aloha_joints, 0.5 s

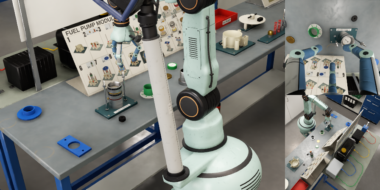R joints -5 -15 111 0 72 -55, 322 29 195, 1 1 -100, 50 87 1, 63, tips 0 -39 146, 35 20 146, -34 20 146. Torso joints 144. Base. Camera -821 972 910, 64 -57 -51, -69 -72 -5
[-0.091, -0.254, 1.933, -0.006, 1.255, -0.961, 0.45, 0.000, -0.039, 0.146, 0.035, 0.020, 0.146, -0.034, 0.020, 0.146, 0.144, 0.000, 0.000, 0.000]

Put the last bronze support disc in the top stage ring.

[0.305, -0.191, 1.864, 0.069, 1.272, -1.370, 0.45, 0.000, -0.040, 0.146, 0.035, 0.020, 0.146, -0.034, 0.019, 0.146, 0.144, 0.000, 0.000, 0.000]
